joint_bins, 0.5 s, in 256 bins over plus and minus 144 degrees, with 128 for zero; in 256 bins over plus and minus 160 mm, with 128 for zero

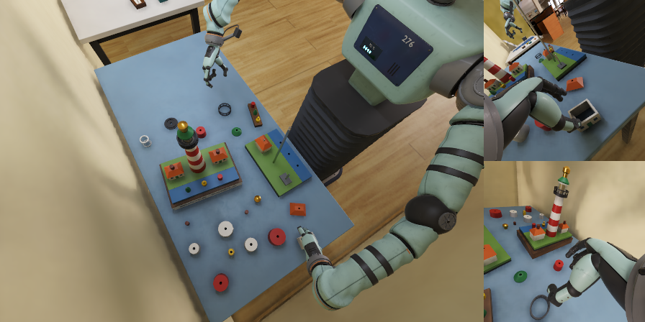R joints 36 85 -47 106 115 -39 18, 459 -301 201, -13 42 -90, 96 30 0, 41, tips 12 3 98, 12 76 99, 5 36 62. L joints 52 43 -42 40 139 -117 -56, 477 326 75, -26 3 -96, 14 99 -1, 52, tips 13 -11 105, 18 -79 107, 4 -73 105. Torso joints 295. Base. Camera 712 222 819, -24 -31 -92, -85 52 5

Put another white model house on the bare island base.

128 128 128 128 128 128 128 129 128 128 128 128 128 128 128 128 128 128 126 128 124 127 128 125 192 128 134 128 128 128 128 128 125 128 128 128 128 128
